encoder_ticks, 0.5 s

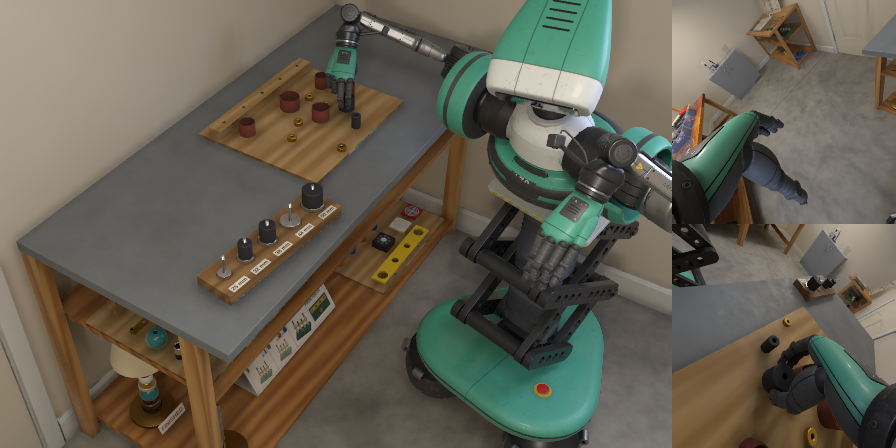R joints -48 32 93 90 106 -107 -86, 83 -625 58, 0 -1 -100, 82 57 0, 37, tips 16 20 124, 23 72 125, 6 72 126, -10 40 61, -21 40 54. L joints 129 74 -69 125 91 -99 50, 441 249 308, 0 0 -100, -100 0 0, 96, tips 15 12 123, 21 -106 124, 4 -106 125, -13 -107 122, -28 -104 102. Torso joints 132. Base. Camera 1440 750 1337, -52 -54 -67, -73 69 1
1504,2412,3104,3069,3249,836,1068,37,16,20,124,23,72,125,6,72,126,-10,40,61,-21,40,54,3516,2895,1268,3473,3088,927,2620,96,15,12,123,21,-106,124,4,-106,125,-13,-107,122,-28,-104,102,132,0,0,2048

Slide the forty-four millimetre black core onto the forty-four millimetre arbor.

1497,2432,3147,3130,3283,822,1161,22,16,34,121,22,65,124,6,64,123,-10,40,57,-21,41,52,3516,2895,1268,3473,3088,927,2620,96,15,12,123,21,-106,124,4,-106,125,-13,-107,122,-28,-104,102,132,0,0,2048
